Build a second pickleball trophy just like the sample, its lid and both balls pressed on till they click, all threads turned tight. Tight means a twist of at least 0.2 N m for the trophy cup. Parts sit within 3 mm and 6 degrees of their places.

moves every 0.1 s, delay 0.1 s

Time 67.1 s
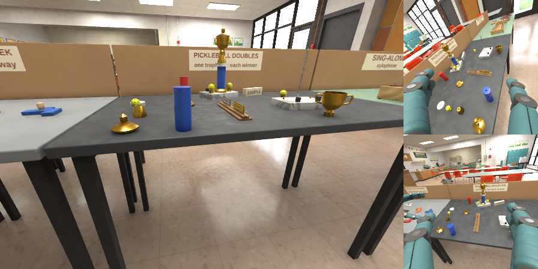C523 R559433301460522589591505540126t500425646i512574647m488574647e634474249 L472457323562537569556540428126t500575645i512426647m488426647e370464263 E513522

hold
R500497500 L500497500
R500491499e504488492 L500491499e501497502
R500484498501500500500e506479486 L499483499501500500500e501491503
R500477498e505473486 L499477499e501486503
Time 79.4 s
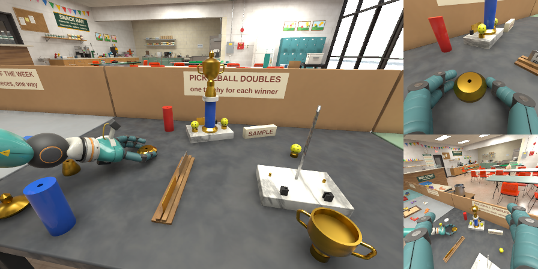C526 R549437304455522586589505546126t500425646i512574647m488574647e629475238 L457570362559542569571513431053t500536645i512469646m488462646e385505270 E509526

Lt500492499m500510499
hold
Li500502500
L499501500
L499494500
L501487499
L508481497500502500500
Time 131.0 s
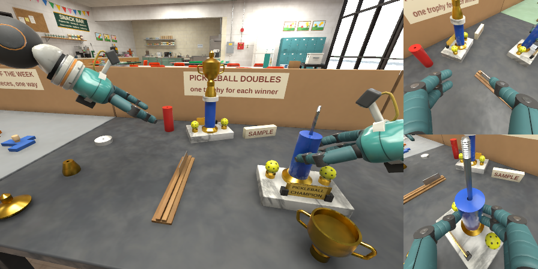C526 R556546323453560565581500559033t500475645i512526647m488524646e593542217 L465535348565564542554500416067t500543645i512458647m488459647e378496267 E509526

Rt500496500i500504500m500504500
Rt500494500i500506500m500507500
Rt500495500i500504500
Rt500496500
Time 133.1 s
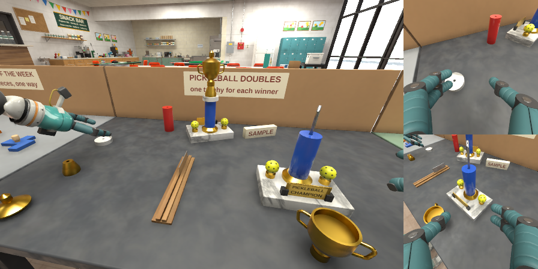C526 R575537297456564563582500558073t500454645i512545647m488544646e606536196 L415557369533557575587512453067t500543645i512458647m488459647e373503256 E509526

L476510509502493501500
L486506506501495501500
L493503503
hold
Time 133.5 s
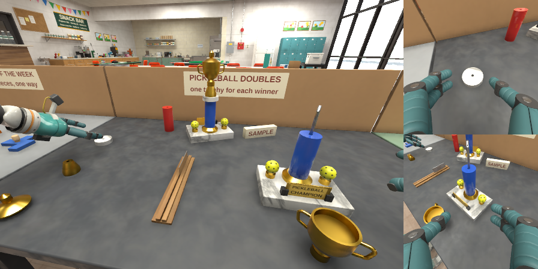C526 R575537298456564563582500558073t500454645i512545647m488544646e606536196 L407560372527556578591513460067t500543645i512458647m488459647e374505256 E509526

hold
hold
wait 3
L502504502
L505509505501500500500
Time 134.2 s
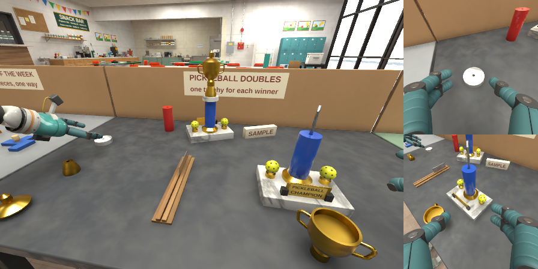C526 R575537298456564563582500558073t500454645i512545647m488544646e606536196 L408560372527556578591513460067t500543645i512458647m488459647e375505257 E509526

L507514508
L507516511
L506516513
L505513513e516509513
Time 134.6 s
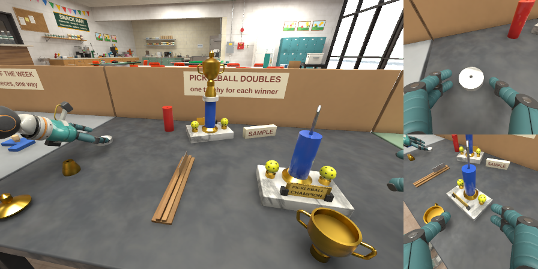C526 R575537298456564563582500558073t500454645i512545647m488544646e606536196 L411567377527555579590513459067t500543645i512458647m488459647e380509261 E509526

L503510511
L502507508
L501504504
hold
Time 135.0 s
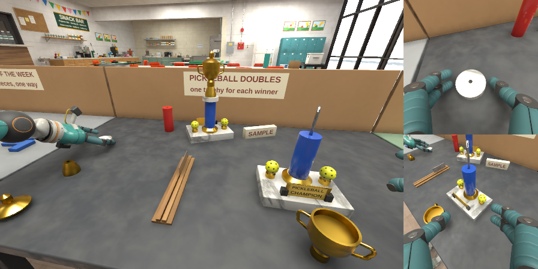C526 R575537298456564563582500558073t500454645i512545647m488544646e606537196 L412570380527555579590513459067t500542645i512458647m488459647e385511265 E509526

Lt500501500
Lt500496500i500504500m500504500
Lt500488500i500512500m500512500
hold
Lt500499500i500501500m500501500
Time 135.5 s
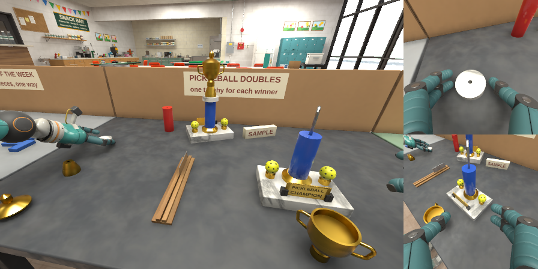C526 R575538298456564563582500558073t500454645i512545647m488544646e606537196 L412570380528555579590513459051t500535645i512466647m488466647e385511265 E509526

Lt500496499i500503499m500503499
Lt500494499i500504499m500505499
Lt500490498i500508498m500509498
Li500506499m500508499
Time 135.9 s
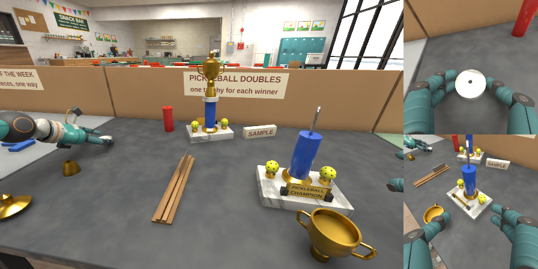C526 R575537298456564563582500558073t500454645i512545647m488544646e606537196 L412570380527555579590513459046t500532645i512470646m488467646e385511265 E509526

Lt500492499i500505500m500509499
Li500503500m500510499
Lt500492499
L500500500i500502500m500511499
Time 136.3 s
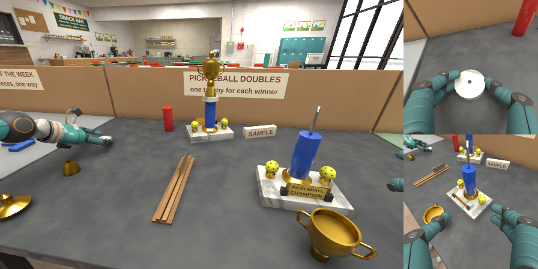C526 R575537298456564563582500558073t500454645i512545647m488544646e606537196 L412570380527555579590514459043t500531645i512474646m488467647e385511265 E509526

L500493500
L503483499
L516472495500503500500
L530469488500506500500
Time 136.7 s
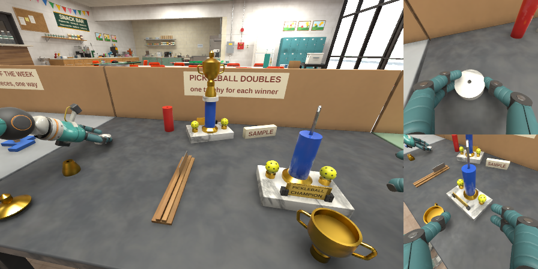C526 R575537298456564563582500558073t500454645i512545647m488544646e606536196 L413565380527555579590514459042t500531645i512476646m488467647e382509263 E509526

L540471484500508500500
L545475482500509499500
L546477481500509499500
L546478481500509500500
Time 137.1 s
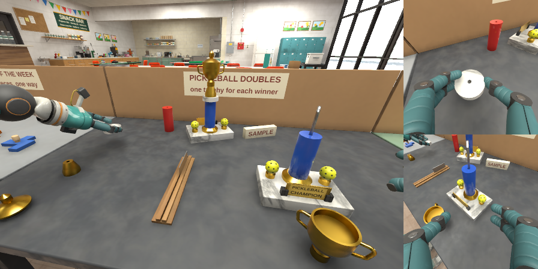C526 R575537298456564563582500558073t500454645i512545647m488544646e606537196 L431553373537555575585513449042t500531645i512476646m488467647e379507261 E509526

L547478482500509500500
L548477482500509500500
L547477481500509500500
L546478481499509500500
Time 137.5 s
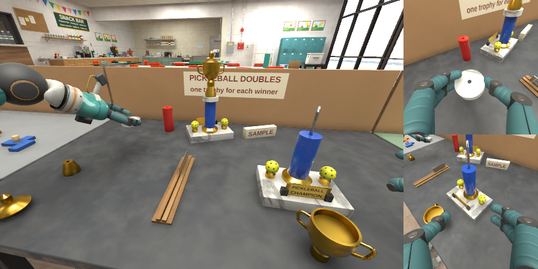C526 R575537298456564563582500558073t500454645i512545647m488544646e606537196 L452543364546555570577514438042t500531645i512476646m488467647e381507263 E509526

L545478482499509500500
L545479482500509499500
L547479481500509499500
L547478481500509500500
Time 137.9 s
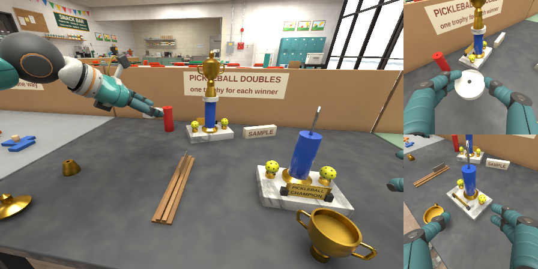C526 R575537298456564563582500558073t500454645i512545647m488544646e606537196 L475532355556555562567513427042t500531645i512476646m488467647e386507269 E509526

L546477482500509500500
L545479482500509500500
L546480482500509500500
L547481482499510500500
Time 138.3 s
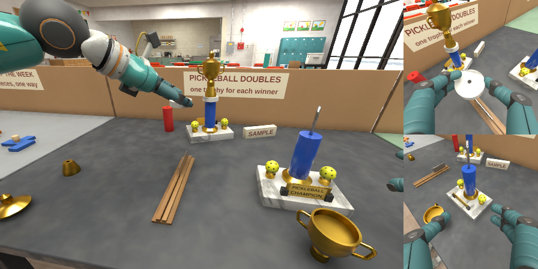C526 R575537298456564563582500558073t500454645i512545647m488544646e606537196 L495523346564555554557514419042t500531645i512476646m488467647e395507277 E509526

L548482482499509500500
L548483481500509500500
L548485481500509499500
L548489481500509499500
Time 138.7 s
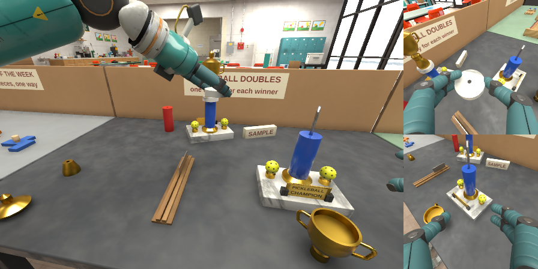C526 R575537298456564563582500558073t500454645i512545647m488544646e606536196 L517515338571555544545513412042t500531645i512476646m488467647e408505286 E509526

L549493481500509500500
L549496481500509500500
L549498481500508500500m500512498
L546500482500507500500
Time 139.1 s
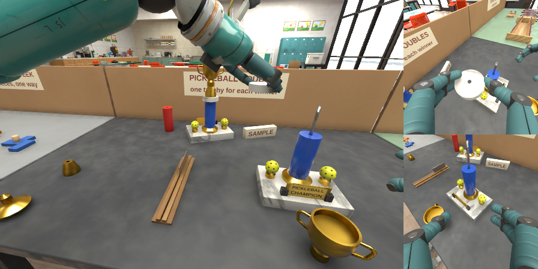C526 R575537298456564563582500558073t500454645i512545647m488544646e606537196 L539513329576556534532513406042t500531645i512476646m488467647e425504292 E509526

L539502485500505500500
L530504488500503499500
L522505491e520507499
L516504494e516506498
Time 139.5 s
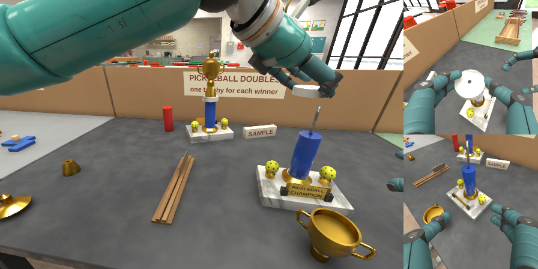C526 R575537298456564563582500558073t500454645i512545647m488544646e606537196 L552514324578555530528513405042t500531645i512476646m488467647e437505293 E509526

L508502497
hold
hold
hold
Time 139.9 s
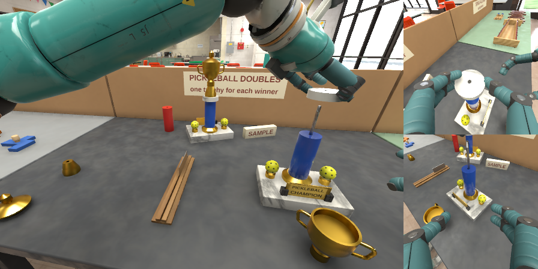C526 R575537298456564563582500558073t500454645i512545647m488544646e606536196 L555515322578555530528513405042t500531645i512476646m488467647e439506292 E509526

hold
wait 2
L499504501501500501500
L499508501502500501500
L499509500502500500500
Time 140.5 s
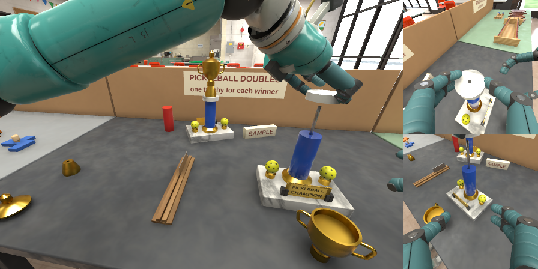C526 R575537298456564563582500558073t500454645i512545647m488544646e606536196 L555517323577555531528515405042t500531645i512476646m488467647e439507292 E509526

L500508500
L500507500
L500506500
L500504500
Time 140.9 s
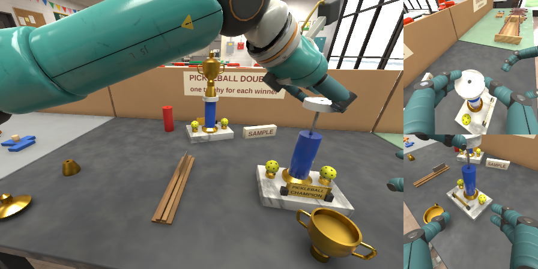C526 R575537298456564563582500558073t500454645i512545647m488544646e606536196 L555520323578555531527516405042t500531645i512476646m488467647e438508291 E509526

hold
hold
hold
L500503500
L500507500
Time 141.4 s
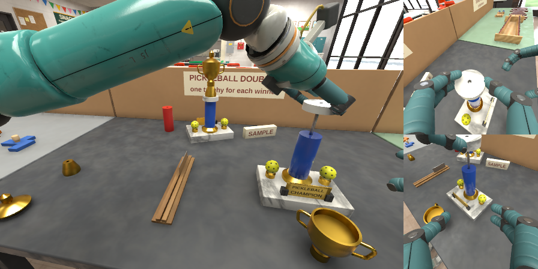C526 R575537298456564563582500558073t500454645i512545647m488544646e606536196 L555521323578555531527516405042t500531645i512476646m488467647e438509291 E509526

L500512500
L500516500
L499521500
L499522500
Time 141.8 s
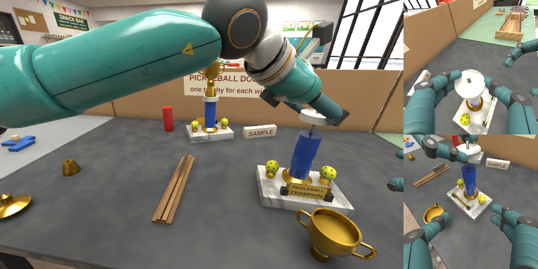C526 R575537298456564563582500558073t500454645i512545647m488544646e606536196 L555528323578555531528515405042t500531645i512476646m488467647e438512289 E509526

L500517500
L500512500t500494499m500509498
L500506500t500498500m500503500
Lt500501500i500499500m500499500
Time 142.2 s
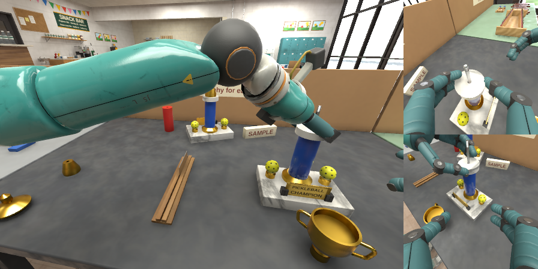C526 R575537298456564563582500558073t500454645i512545647m488544646e606536196 L555533323578555531527516405043t500531645i512476646m488466647e437515287 E509526

Lt500502500i500498500m500498500
Lt500504500i500496500m500497500
Lt500505500i500495500m500496500
Lt500507500i500488501m500494500
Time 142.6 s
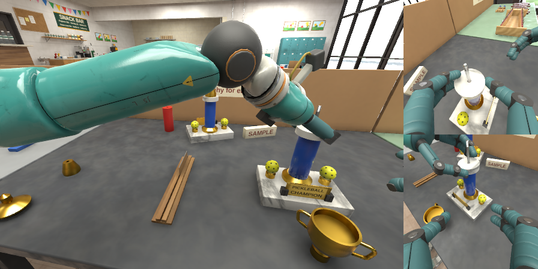C526 R575537298456564563582500558073t500454645i512545647m488544646e606536196 L555534323578555531527515405049t500535645i512473646m488464647e437515287 E509526

Lt500505500m500497499
Li500491501m500499499
hold
hold
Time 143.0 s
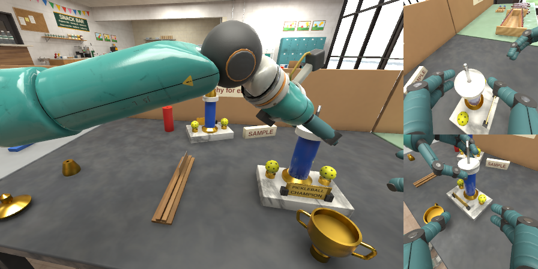C526 R575537298456564563582500558073t500454645i512545647m488544646e606536196 L555533323578555531528515405060t500539645i512462647m488461647e437515287 E509526

hold
L494494498
L486488495t500496500i500504500m500504500
L473482492500499500500t500497500i500502500m500502500
L461479491500498500500t500494499i500505499m500505499
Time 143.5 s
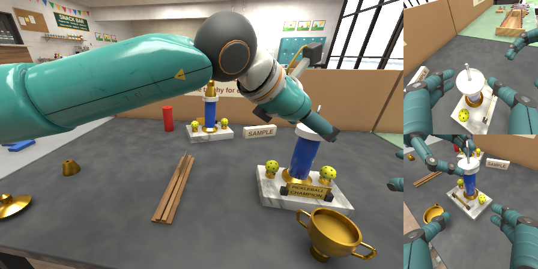C526 R575537298456564563582500558073t500454645i512545647m488544646e606536196 L551530321578555532528516405058t500538645i512463647m488462647e431514287 E509526

L452481495500496501500t500499500i500501500m500501500
L449488499499495501500t500496500i500504500m500504500
L448492502499494501500t500500501i500501500m500501500
L447493504500493501500m500501500e457497485
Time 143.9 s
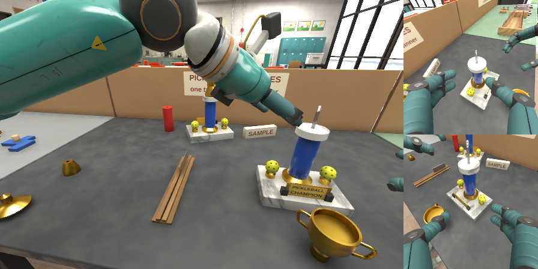C526 R575537298456564563582500558073t500454645i512545647m488544646e606536196 L529523320575555537534515407051t500534645i512466647m488466646e412511284 E509526

L447493504500493501500t500501500i500499500e458495482
L448494504499493501500e457490481
L447495505499492501500e456486478
L447499504499492501500
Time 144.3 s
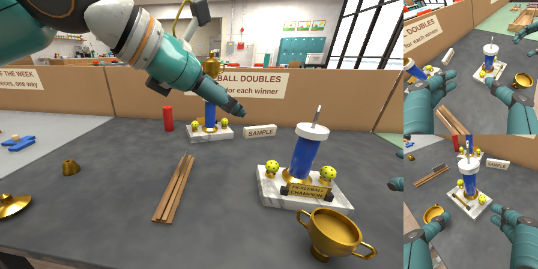C526 R575537298456564563582500558073t500454645i512545647m488544646e606536196 L506520322569557544544515412052t500535645i512466647m488466646e393507275 E509526

L447501504500493501500
L448505504500493501500
L449508504500493500500
L448511505500492501500
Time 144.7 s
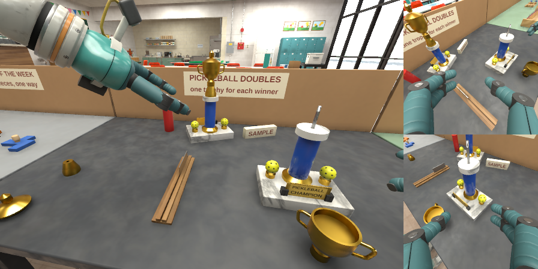C526 R575537298456564563582500558073t500454645i512545647m488544646e606536196 L482521324563557552554516417052t500535645i512466647m488466646e375500261 E509526

L449515505499492501500
L450518504499493501500
L451521504500493501500
L452523505500492501500
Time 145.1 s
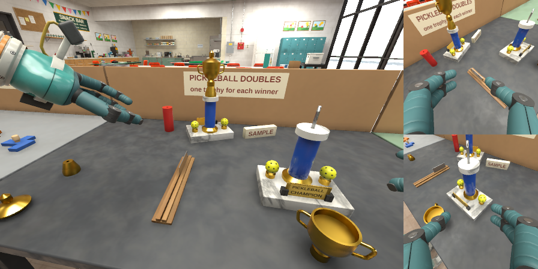C526 R575537298456564563582500558073t500454645i512545647m488544646e606536196 L456529327555559559564516425052t500535645i512466647m488466646e364491246 E509526

L453525505500492501500
L455526504500493501500
L455528504500493501500
L454528505500492501500
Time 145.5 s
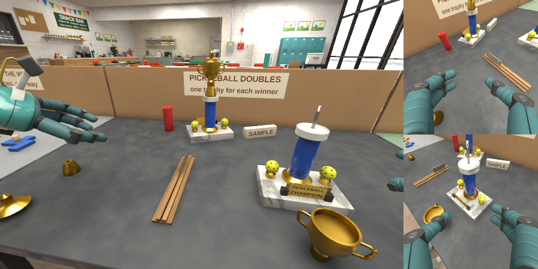C526 R575537298456564563582500558073t500454645i512545647m488544646e606536196 L438539328549559564571516431052t500535645i512466647m488466646e360486236 E509526

L455528504499492501500
L456528504499493500500
L458527504500493501500
L461524504500494501500
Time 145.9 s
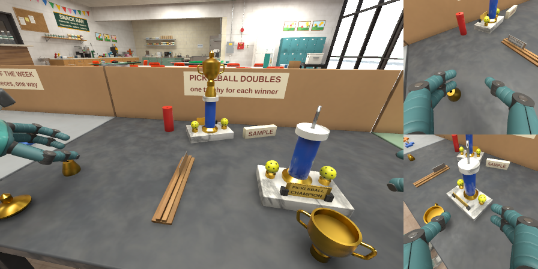C526 R575537298456564563582500558073t500454645i512545647m488544646e606536196 L418552330541560569578516440052t500535645i512466647m488466646e359486231 E509526

L471518503500495501500
L482510503500497501500
L492506501500498500500
hold
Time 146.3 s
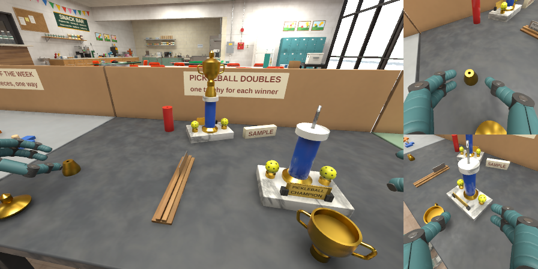C526 R575537298456564563582500558073t500454645i512545647m488544646e606536196 L406559331536561571581517444052t500535645i512466647m488466646e359486230 E509526

hold
hold
hold
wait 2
L503507504
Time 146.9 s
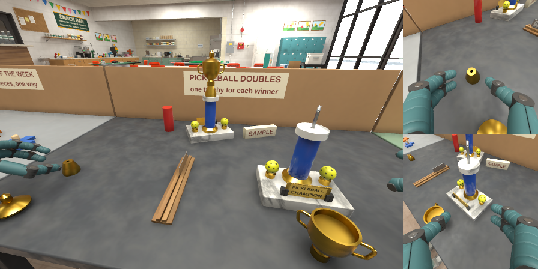C526 R575537298456564563582500558073t500454645i512545647m488544646e606536196 L406559331535561571582517445052t500535645i512466647m488466646e359487230 E509526

L506514508
L507517512
L507519514
L507516513
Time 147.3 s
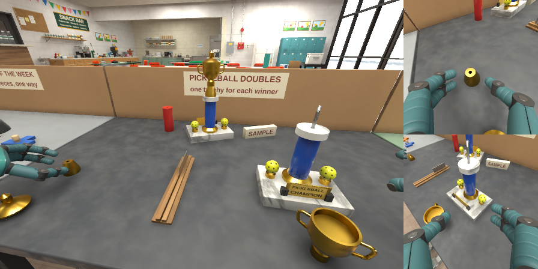C526 R575537298456564563582500558073t500454645i512545647m488544646e606536196 L409565335536561571582517445052t500535645i512466647m488466646e361494234 E509526

L505512510
L502506506
L501502502
Lt500501500
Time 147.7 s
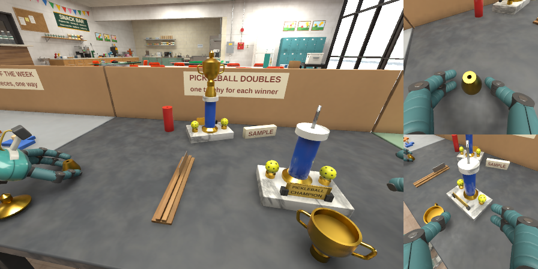C526 R575537298456564563582500558073t500454645i512545647m488544646e606536196 L411569339536560571582517445051t500534645i512466647m488466646e363497237 E509526

Lt500497500i500504500m500504500
Lt500489500i500512500m500512500
Lt500492500i500508500m500508500
Lt500496500i500503500m500502500
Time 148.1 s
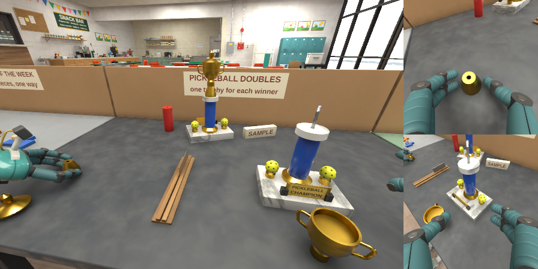C526 R575537298456564563582500558073t500454645i512545647m488544646e606536196 L411570339536561571582516445036t500527645i512474647m488474646e363498237 E509526

Lt500493499i500505499m500505499
Lt500494499i500504499m500504499
Lt500493499i500505499m500506499
Lt500498500i500501500m500504500
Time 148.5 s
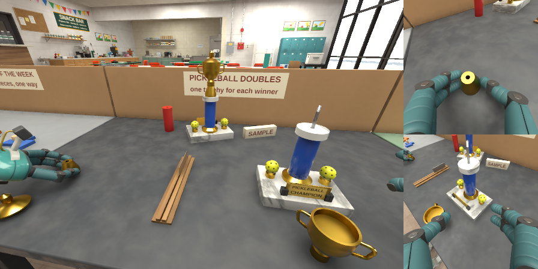C526 R575537298456564563582500558073t500454645i512545647m488544646e606536196 L411570339536561571582517445032t500525645i512477646m488473647e363498237 E509526

Lt500499500
Lt500498499m500505499
Lt500497499i500501500
L500499500t500499499i500499500m500503499
L500493500t500497499i500501500m500505499
L503484500
L515476499500502500500e497489501
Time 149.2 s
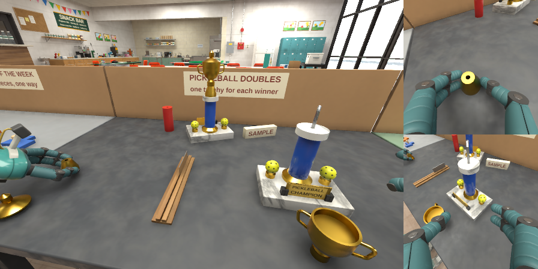C526 R575537298456564563582500558073t500454645i512545647m488544646e606536196 L412566339536561571582517445033t500525645i512477646m488474647e363496236 E509526

L529473497500504500500
L540475496500506500500
L545481494499507500500
L548482495500507500500
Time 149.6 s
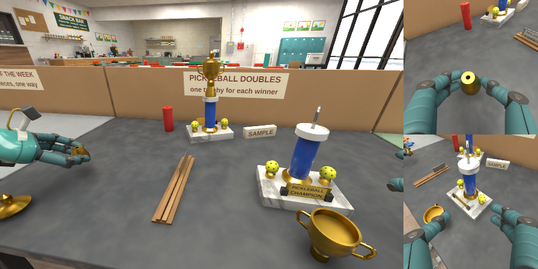C526 R575537298456564563582500558073t500454645i512545647m488544646e606537196 L428556337541561568577517438032t500525645i512478646m488474647e363496239 E509526

L548483495500507499500
L547484495500508499500
L548483494500508500500
L548483494500507500500
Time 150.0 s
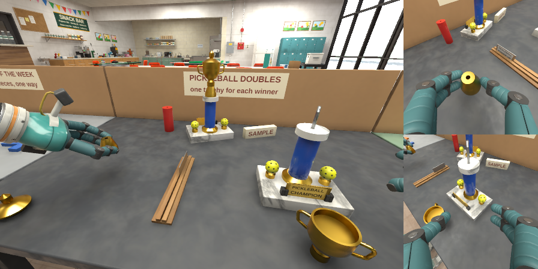C526 R575537298456564563582500558073t500454645i512545647m488544646e606537196 L449548335549561563569517430032t500525645i512478646m488474647e368502245 E509526

L547483495500507500500
L547483495500507500500
L548483495500507500500
L548483495500507500500
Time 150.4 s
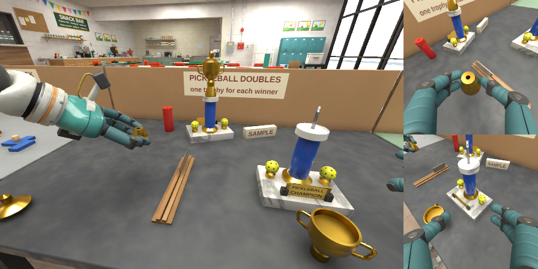C526 R575537298456564563582500558073t500454645i512545647m488544646e606537196 L473540332556561557561517422032t500525645i512478646m488474647e376508256 E509526

L548483495499507499500
L548483495499507499500
L548483496500508500500
L547483496500507500500
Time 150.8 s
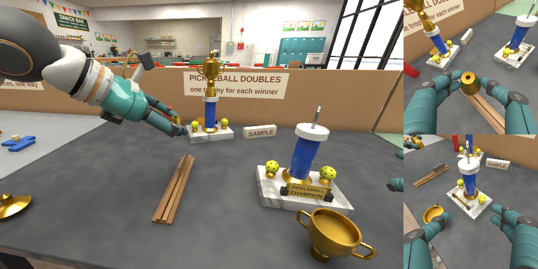C526 R575537298456564563582500558073t500454645i512545647m488544646e606537196 L492533330561561550552516416032t500525645i512478646m488474647e389511269 E509526

L547483495500507500500
L548483495500507500500
L547483496500507500500
L547483496500507500500
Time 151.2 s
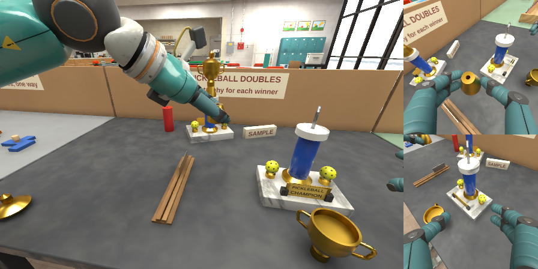C526 R575537298456564563582500558073t500454645i512545647m488544646e606537196 L513525327566561544543517411032t500525645i512478646m488474647e406511281 E509526

L548482495500507499500
L549482495500507499500
L547483496500507500500
L546484496500507500500
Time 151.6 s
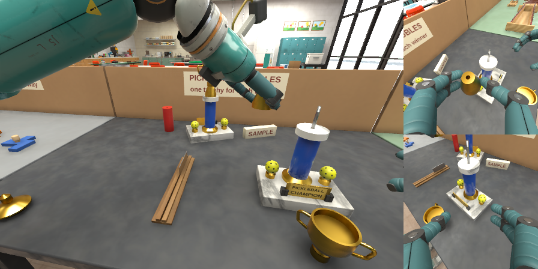C526 R575537298456564563582500558073t500454645i512545647m488544646e606537196 L535518325571561536533517407032t500525645i512478646m488474647e424507290 E509526

L543487496500506500500
L536493496500504500500
L529499497
L521503498
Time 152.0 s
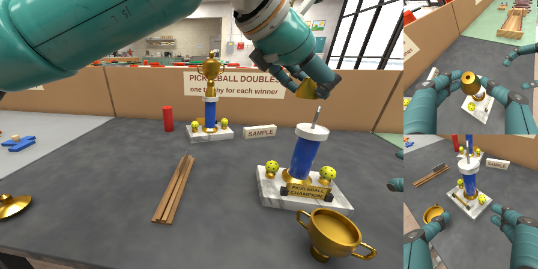C526 R575537298456564563582500558073t500454645i512545647m488544646e606537196 L551514323573561531527516405032t500525645i512478646m488474647e438503294 E509526

L515503498
L508502499
hold
hold
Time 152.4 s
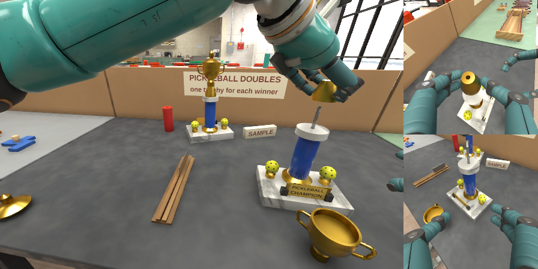C526 R575537298456564563582500558073t500454645i512545647m488544646e606537196 L556515323573561531527516405032t500525645i512478646m488474647e442503293 E509526

hold
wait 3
L499504500501500500500
L499507500
L499508500501500501500
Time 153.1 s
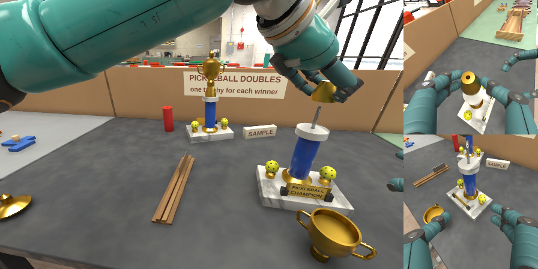C526 R575537298456564563582500558073t500454645i512545647m488544646e606537196 L555516323573561532527517405032t500525645i512478646m488474647e442504293 E509526

L499507500
L500506500
L500505500
L500503500
